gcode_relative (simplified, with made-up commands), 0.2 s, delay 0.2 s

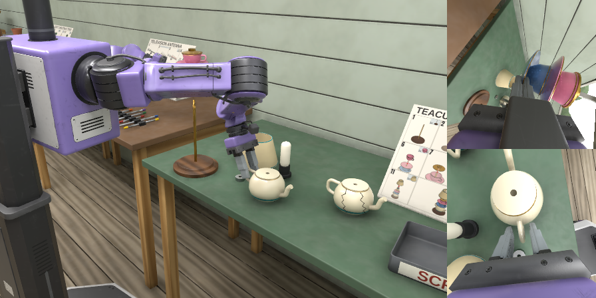R 441 -374 57, -7 -42 -91, -99 16 0, 34. L 642 100 259, 53 -75 -39, 22 -32 92, 4. Base. Camera -458 -942 594, 74 55 -40, 60 -80 0

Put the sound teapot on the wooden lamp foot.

T1 G91 G1 X-0.2 Y-0.3 Z-1.0
T2 G91 G1 X0.0 Y0.0 Z0.0 A0.0 B0.0 C0.0 S0.0
